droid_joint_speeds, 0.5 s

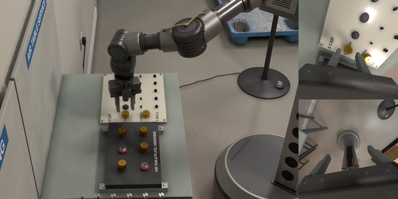R joints 122 10 -84 137 -73 29 -137, 310 -66 1236, 0 0 -100, 0 -100 0, 110. L joints 32 71 -39 60 -77 -11 31, 373 696 906, -1 0 -100, -63 -78 0, 44. Torso joints 869. Camera -546 1775 2088, 47 -62 -63, -80 -60 1

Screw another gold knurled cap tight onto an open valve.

[0.00, 0.00, 0.00, 0.00, 0.00, 0.00, 0.00, 0.00, -0.04, -0.02, 0.00, -0.01, 0.05, 0.00, 0.02, 0.60, 0.000]
